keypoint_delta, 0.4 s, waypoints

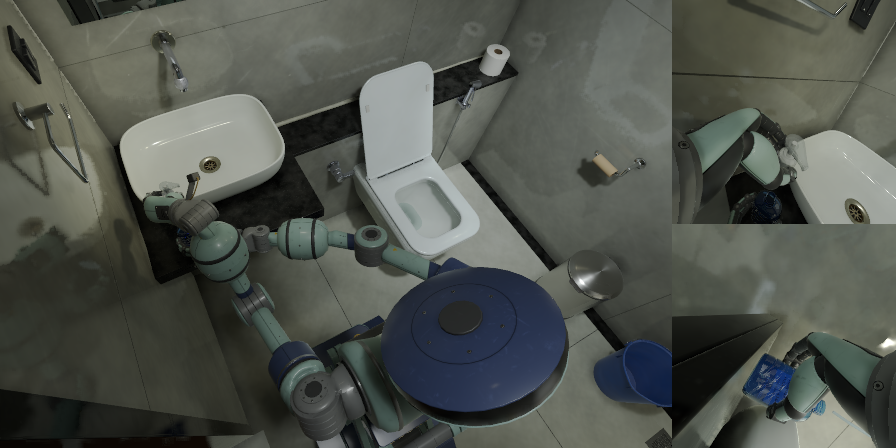R -373 1045 525, -80 13 59, -59 2 -81, 63, tips 15 9 125, 21 87 125, 4 87 126, -13 87 122. L -380 838 529, -13 69 71, 98 0 18, 18, tips 16 -27 124, 24 -63 125, 6 -57 125, -10 -43 55. Camera 1094, 5 87 48, 100 -6 0

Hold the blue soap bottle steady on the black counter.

R500500500491500488508500512t502526497i499486499m500491499r500496500 L505524502486500497516504499t501487497i499506498m500507497r500501500
